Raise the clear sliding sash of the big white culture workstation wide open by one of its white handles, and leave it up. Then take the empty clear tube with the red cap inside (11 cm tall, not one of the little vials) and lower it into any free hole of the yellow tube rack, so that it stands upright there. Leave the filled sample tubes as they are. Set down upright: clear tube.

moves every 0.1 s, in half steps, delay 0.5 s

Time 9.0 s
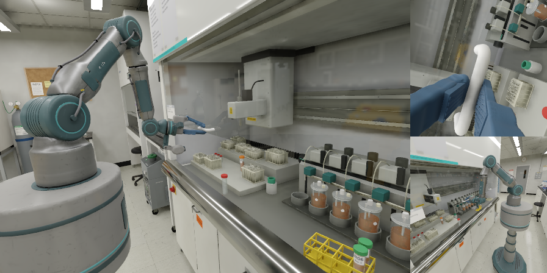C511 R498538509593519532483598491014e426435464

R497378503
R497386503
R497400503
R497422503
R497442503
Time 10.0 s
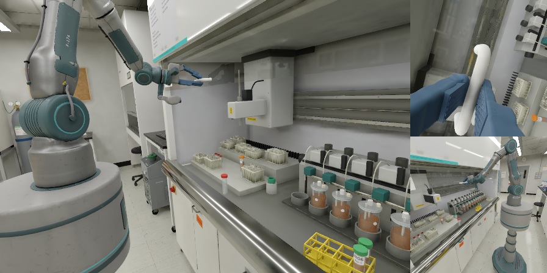C511 R498483509593519532484598491014e409409423

hold
hold
R497494501
R496498499
R496506499
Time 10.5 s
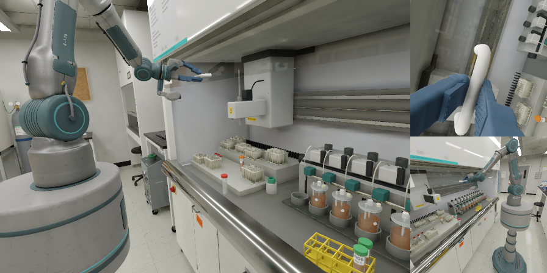C511 R498479509593518532484598491014e408408421

R486510493
R470502488
R447494477
R423496466496498499500
R420524470487498500523
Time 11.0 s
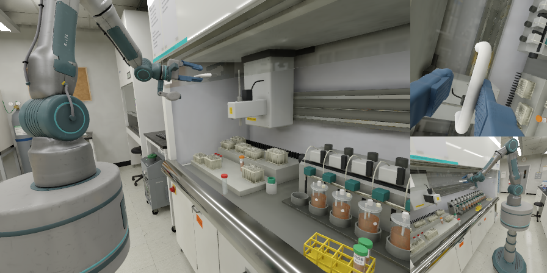C511 R498480509593517532485598492033e408408421

R440566478477496500500
R463596491471494498500
R478610496467494498500
R482610497466494499500
R483610495466492499500
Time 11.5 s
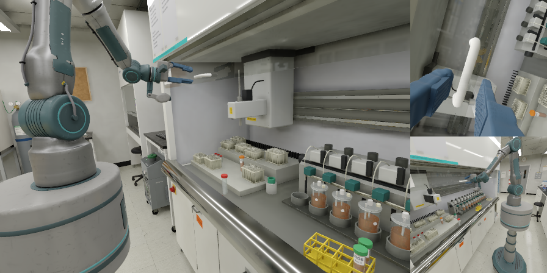C511 R484481505593517533485598489033e404407417

R488608497466490498500
R497608503465490499500
R507606508464490500500
R517604511463488501500
R524600514465488500500
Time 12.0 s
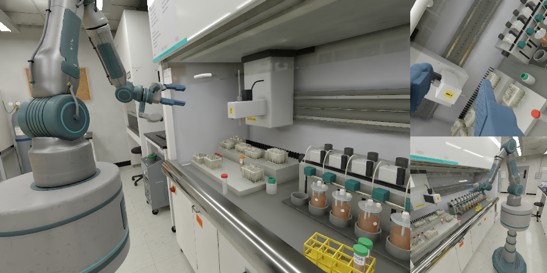C511 R476508504591525531488591461056e406411431

R531596518465488499500
R537592524466486500500
R543588527466484501500
R547586529466484501500
R549584528465484500500
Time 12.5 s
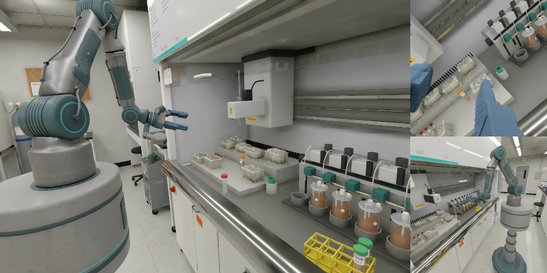C511 R478538506589535530495573432056e412424456

R549584530466482499500
R548584531467482500500
R549584531467482501500
R550584531468480501500
R548582530469480501500
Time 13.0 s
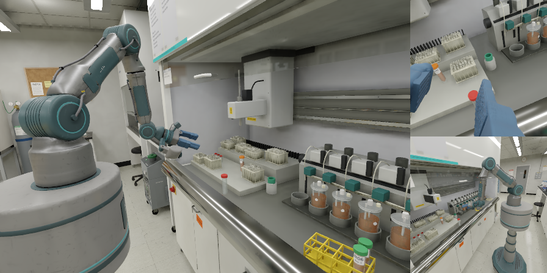C511 R489563514585544529506547412056e424442472

R545578529470482501500
R540564525474484501500
R528546516482486502500
R515524508492492500500
R503506503
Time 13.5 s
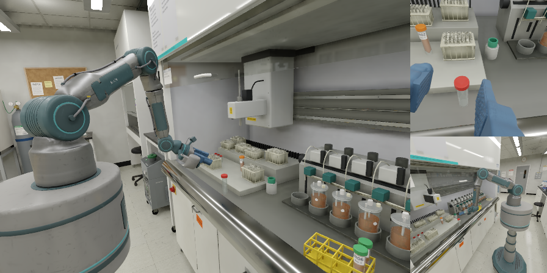C511 R503588523581552527521517404056e437461480

hold
hold
hold
hold
R511512499
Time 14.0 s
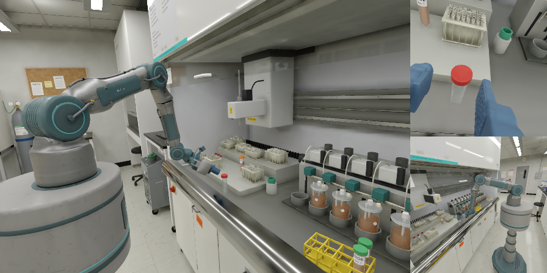C511 R512602528578557526532500405056e445475482

R520530503499500502500
R534544505
R543544510
R540540511
R535528514
R525518515
R515512513500498500475
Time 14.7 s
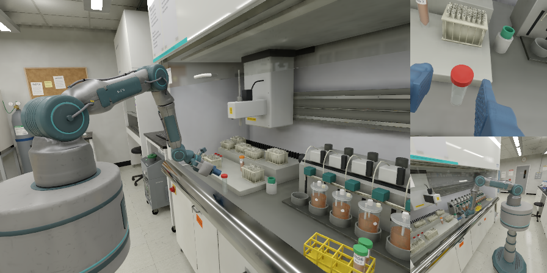C511 R514605529577558526532500405056e447479483

R506504506
R502498501
hold
hold
R498498499
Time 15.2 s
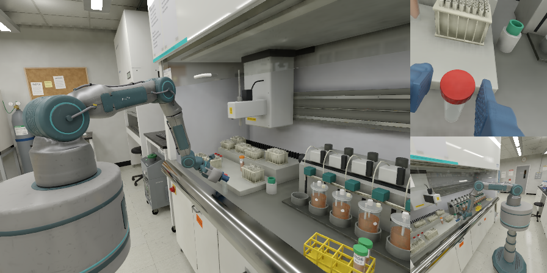C511 R524615533577558526532500405056e452491483

R498494499
R499478497500500500496
R501458498
R499434496
R499422497
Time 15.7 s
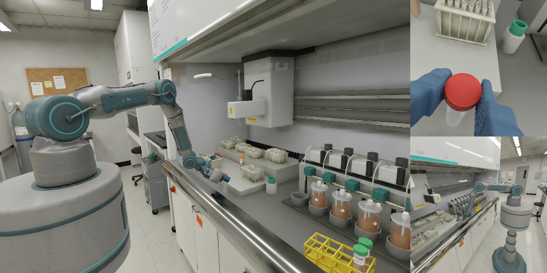C511 R525616535577558526533500405034e452493483

R499430497
R499450497
R501474498
R501490498
hold
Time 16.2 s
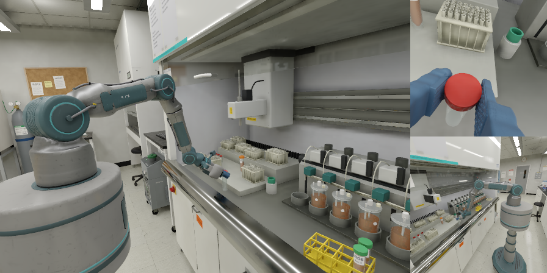C511 R525608535577558526533500406034e452486482

hold
hold
hold
R499496496
R498496495
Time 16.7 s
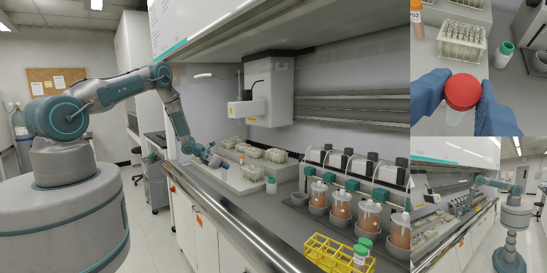C511 R525597535577558526533499405034e450476480

hold
R499496497
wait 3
R509496480503504499500
R521496459503508499500
R535494433503510499500
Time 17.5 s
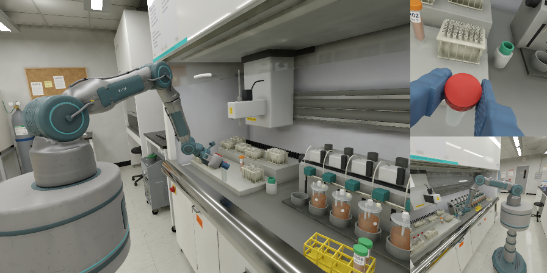C511 R525597535577558526533499405034e450476479

R545494415500512500500
R552494404500514500500
R552494400500514500500
R552496399500514500500
R553494400500514500500
R554494400498514498500
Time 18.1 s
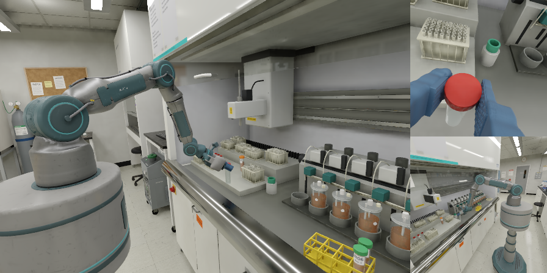C511 R531597525579557523527501404034e454475477

R553494399498514498500
R551496400500516500500
R553494401500516500500
R551494399500514500500
R552494400500514500500
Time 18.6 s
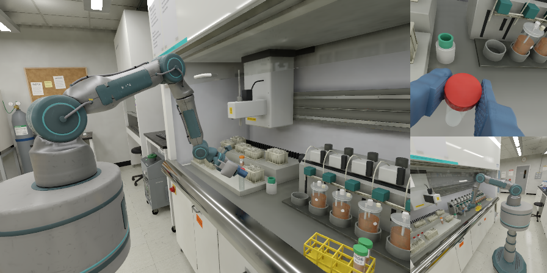C511 R545596498581557513515501401034e465472466

R552496401500514500500
R551496402500514500500
R551496400500514498500
R552494401500514498500
R552494401500514500500
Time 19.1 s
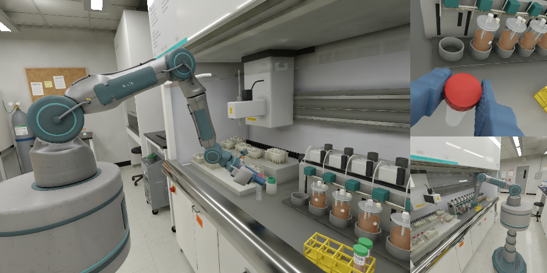C511 R560596472582557502502500400034e476471452

R551494402500514500500
R551494402500514500500
R549494405500516500500
R547494407500514500500
R544494414500512498500
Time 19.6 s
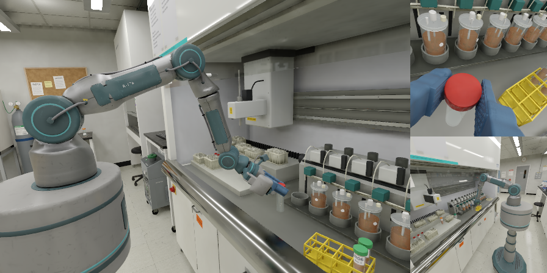C511 R575595445582557491489501401034e485472437

R533496434500510498500
R521496457499508498500
R509494481
hold
R496496501
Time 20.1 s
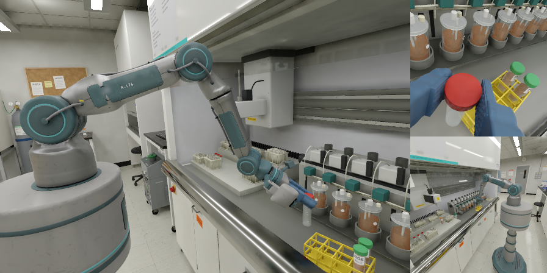C511 R589594419580558481476501403034e492474422

hold
hold
hold
R494496502
R495496504
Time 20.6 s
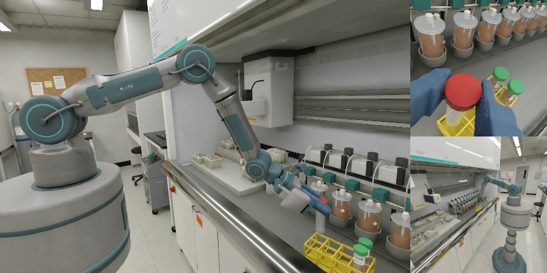C511 R594594411579557477472501404034e494476416

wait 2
R496498501
hold
R496502499
R497516497499498503500
R498530494
R499542496
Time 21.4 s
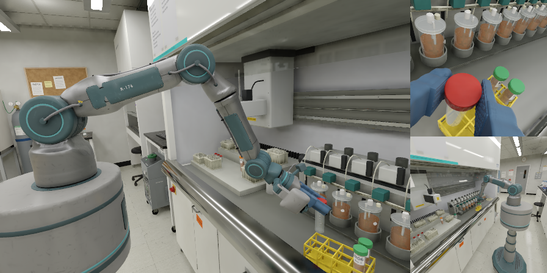C511 R594594411579557477472501404034e494476416

R498548499
R496552501
R496548501
R496536501
R496526501
R498516501
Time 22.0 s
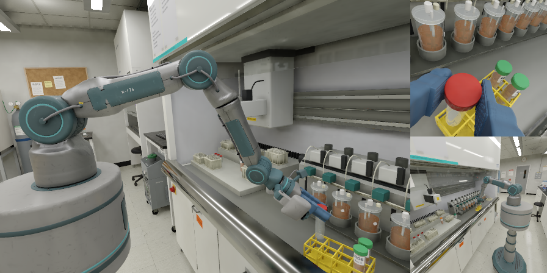C511 R594601410578558478473500404034e495482416

R496510499
hold
hold
R498496501
hold
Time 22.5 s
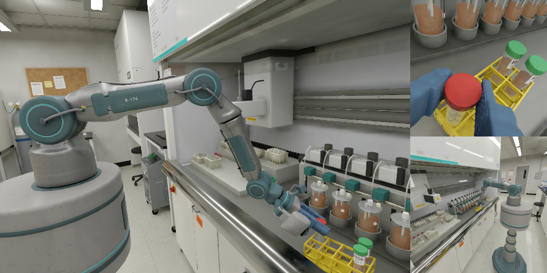C511 R594613410579558478473500404034e497493416

R498496501500500500520
hold
hold
hold
hold
R495496497499502498500
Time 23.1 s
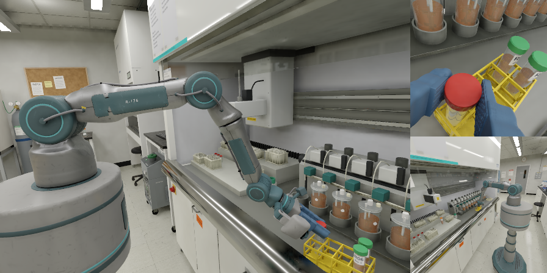C511 R594615410579558478473500404034e498494416

R489492497
R477484500
R464470506
R447456510
R436442515
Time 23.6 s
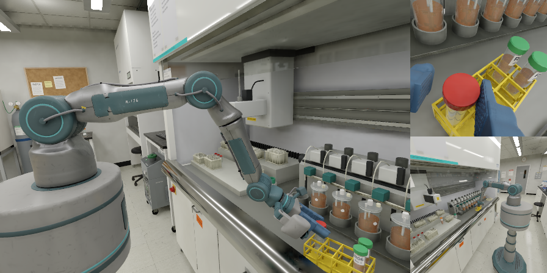C511 R594615410579558478473500404054e498494416

R432432516
R434430517
R438432516
R450442515
R464458511
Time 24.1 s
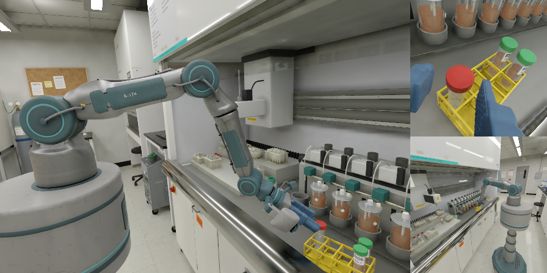C511 R585608411579557477472500404054e496486418

R477474507
hold
hold
hold
R498496499
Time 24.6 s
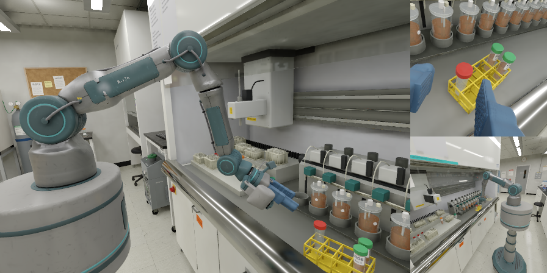C511 R569591415579557477472500404054e488466422

hold
hold
R498496499
hold
hold
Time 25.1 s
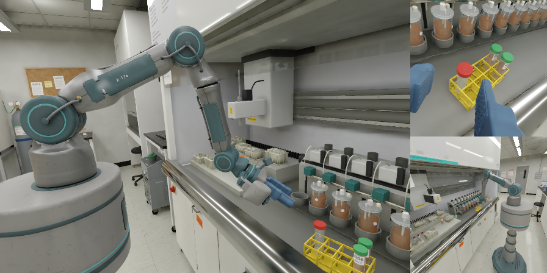C511 R568590416579557477472500404054e487463422

hold
hold
hold
hold
hold
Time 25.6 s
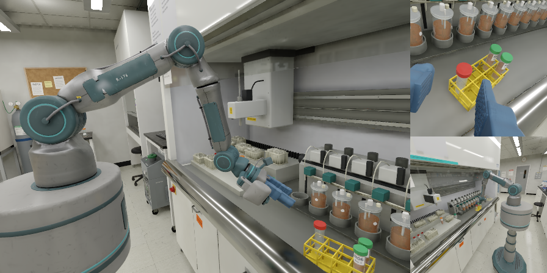C511 R568589416579557477472500404054e487463422

done
